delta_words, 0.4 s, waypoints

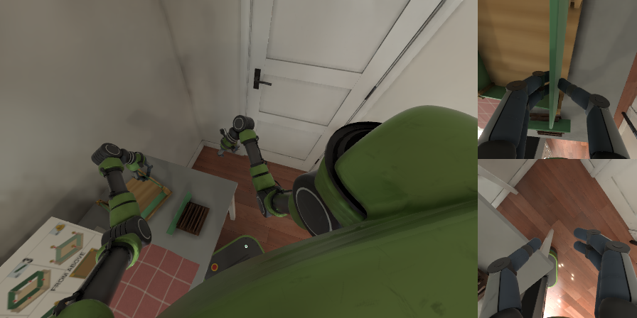R -61 725 512, -11 97 20, 82 -2 57, 50, tips 0 -34 146, 12 33 147, -12 33 147. L -485 752 377, 0 99 -16, 52 14 84, 0, tips 0 7 143, 12 -9 147, -12 -9 147. Base. Camera 1656, 0 84 54, 100 0 0

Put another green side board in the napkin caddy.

R right 0 open 1t500500500i500500500m500500500 L right 6 down 9 away 1 tipnear 2 ccw 1 tipright 2t500481489i500520490m500520489 B500500500
